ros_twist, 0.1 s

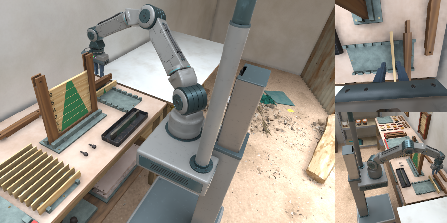R 652 -155 162, -1 0 -100, 100 -1 -1, 26. Base. Camera -167 770 827, 30 -74 -60, -89 -45 10

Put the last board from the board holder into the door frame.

twist: {linear: {x: 0.011, y: -0.022, z: -0.072}, angular: {x: 0.00, y: 0.00, z: 0.00}}
gripper: {position: 0.026}
cmd_vel: {linear: {x: 0.000, y: 0.000}, angular: {z: 0.00}}
